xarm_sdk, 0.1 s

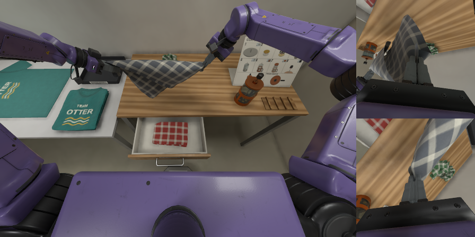R 624 -136 1141, 23 36 -91, 51 75 42, 3. L 586 296 1136, 45 -54 -71, 77 64 0, 6. Base. Head 0 62. Camera 116 0 1522, 47 0 -88, 0 -100 0
right.set_servo_cartesian([624.1, -135.7, 1141.4, 155.0, -0.7, 146.1])
right.set_gripper_position(24)
left.set_servo_cartesian([586.4, 296.3, 1135.7, -179.9, 44.6, 130.0])
left.set_gripper_position(57)
base.move(0.0, 0.0, 0.0)
head.move(0.1, 62.0)

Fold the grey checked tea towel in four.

right.set_servo_cartesian([627.2, -135.5, 1113.3, 155.2, 0.0, 146.5])
right.set_gripper_position(0)
left.set_servo_cartesian([596.5, 298.3, 1107.5, -180.3, 45.0, 130.1])
left.set_gripper_position(0)
